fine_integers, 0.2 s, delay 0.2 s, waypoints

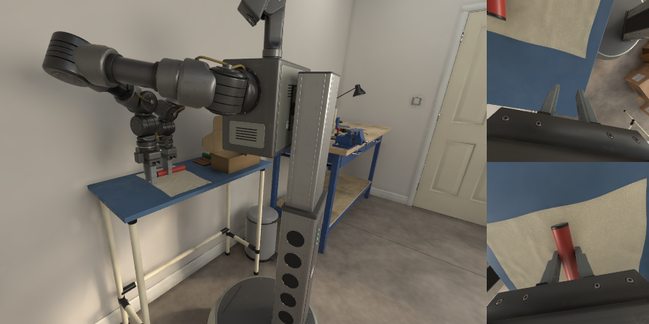R 525 43 42, 0 0 -100, 96 -26 0, 27. L 423 223 85, 0 0 -100, -97 26 0, 32. Base. Camera -257 770 431, 44 -84 -31, -88 -47 3
52488,4288,4199,-24931,-19027,4,2724,42251,22267,8490,19096,-24901,-24,3198,0,0,0

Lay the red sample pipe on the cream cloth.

52492,4231,4071,-25041,-18869,-53,1614,42202,22241,8495,19098,-24902,-25,3198,1,0,-11
